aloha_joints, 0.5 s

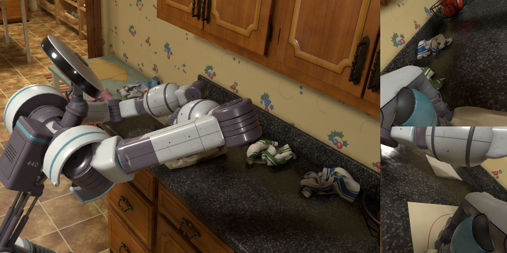R joints -21 138 49 136 61 -36 64, 563 -26 974, 3 2 -100, 71 71 4, 0, tips 18 50 153, 30 60 154, 6 58 153. L joints 95 26 -53 99 66 -77 3, 767 -54 970, 2 -3 -100, -54 84 -3, 0, tips 19 -48 154, 31 -62 155, 5 -60 154. Torso joints 380. Base. Camera -399 -1274 1957, 56 68 -47, 79 -61 6
[1.662, 0.450, -0.931, 1.728, 1.150, -1.348, 0.055, 0.00, 0.019, -0.048, 0.154, 0.031, -0.062, 0.155, 0.005, -0.060, 0.154, -0.364, 2.409, 0.860, 2.368, 1.066, -0.620, 1.111, 0.00, 0.018, 0.050, 0.153, 0.030, 0.060, 0.154, 0.006, 0.058, 0.153, 0.380, 0.000, 0.000, 0.000]

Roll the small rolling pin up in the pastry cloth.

[1.655, 0.472, -0.920, 1.714, 1.201, -1.344, -0.025, 0.00, 0.026, -0.085, 0.138, 0.028, -0.039, 0.144, 0.007, -0.050, 0.148, -0.426, 2.421, 0.908, 2.343, 1.082, -0.598, 1.025, 0.00, 0.025, 0.083, 0.138, 0.028, 0.038, 0.144, 0.007, 0.051, 0.149, 0.378, 0.000, 0.000, 0.000]
